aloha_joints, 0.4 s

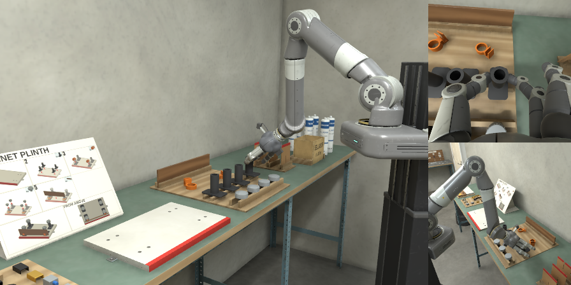R joints 41 46 -14 131 142 54 -90, 437 -420 100, 58 -43 -69, -59 -81 1, 28, tips 0 -27 175, 30 95 176, 0 24 177, -30 95 176. Torso joints 917. Base. Camera 656 1322 535, -3 -98 -20, -100 3 1
[0.717, 0.806, -0.237, 2.284, 2.477, 0.940, -1.578, 0.18, 0.000, -0.027, 0.175, 0.030, 0.095, 0.176, 0.000, 0.024, 0.177, -0.030, 0.095, 0.176, 0.917, 0.000, 0.000, 0.000]

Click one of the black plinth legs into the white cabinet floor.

[0.633, 0.575, -0.229, 2.368, 2.569, 0.748, -1.507, 0.08, 0.000, 0.006, 0.160, 0.030, 0.095, 0.177, 0.000, -0.024, 0.149, -0.030, 0.095, 0.177, 0.917, 0.000, 0.000, 0.001]
